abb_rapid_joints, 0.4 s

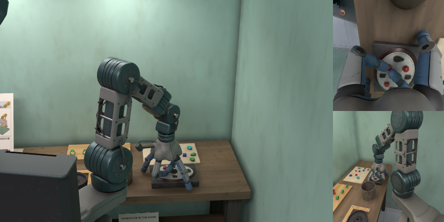R joints 32 1 4 135 0 41 -6, 430 -232 20, 0 0 -100, 89 -45 0, 6, tips 0 -12 126, 100 0 154, 0 13 125, -99 0 156. Torso joints 502. Base. Camera -1012 -436 951, 90 13 -42, 14 -99 1
MoveAbsJ [31.7,0.7,4.3,134.5,-0.1,41.2,-5.8], vmax, fine, tool0;
g_MoveTo 5.8;
Set_thumb [0.0,-11.8,125.6];
Set_index [100.1,0.0,154.4];
Set_middle [0.0,13.0,125.1];
Set_ring [-98.6,0.0,155.7];
Set_torso [502.0];
Set_base [0.0,0.0,0.0];

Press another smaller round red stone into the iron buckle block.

MoveAbsJ [31.7,0.8,6.2,134.9,-0.1,39.3,-5.9], vmax, fine, tool0;
g_MoveTo 0.0;
Set_thumb [0.0,-8.7,123.3];
Set_index [97.1,0.0,155.7];
Set_middle [0.0,9.4,121.9];
Set_ring [-97.0,0.0,155.3];
Set_torso [501.1];
Set_base [0.1,0.0,0.0];
